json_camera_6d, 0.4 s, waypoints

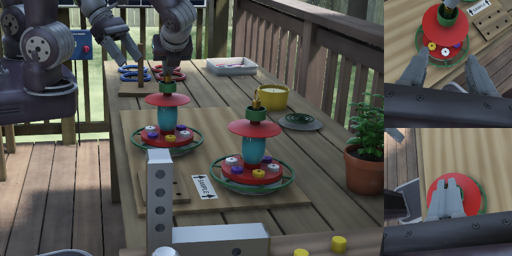R -64 -158 1362, -16 44 89, 98 -4 19, 4. L -172 -191 1411, 57 82 -11, -54 27 -79, 59. Camera 557, 2 -94 -34
{"right": {"position": [-0.064, -0.158, 1.362], "rotation": [-0.120, -0.899, 0.422, 0.980, -0.041, 0.193], "gripper": 0.004}, "left": {"position": [-0.172, -0.191, 1.411], "rotation": [0.619, -0.506, -0.601, -0.545, 0.274, -0.793], "gripper": 0.059}}

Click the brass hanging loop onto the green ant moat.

{"right": {"position": [-0.064, -0.157, 1.363], "rotation": [-0.120, -0.899, 0.421, 0.980, -0.040, 0.193], "gripper": 0.050}, "left": {"position": [-0.173, -0.191, 1.412], "rotation": [0.618, -0.508, -0.600, -0.545, 0.274, -0.793], "gripper": 0.059}}
